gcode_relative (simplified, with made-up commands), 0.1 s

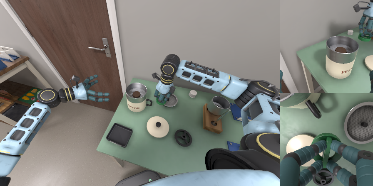R 444 -265 152, 0 0 -100, 34 -94 1, 2, tips 19 -6 130, 19 13 130, -19 6 130, -19 -12 130. L 568 31 218, 25 -94 -25, -97 -26 0, 112, tips 19 80 122, 19 -79 122, -19 -80 122, -19 80 122. Base. Head -19 49. Camera 127 -25 636, 62 -21 -76, -32 -95 0

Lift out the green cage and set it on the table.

T1 G91 G1 X-12.0 Y-13.0 Z-14.9 A0.0 B0.1 C-6.4 S0.0
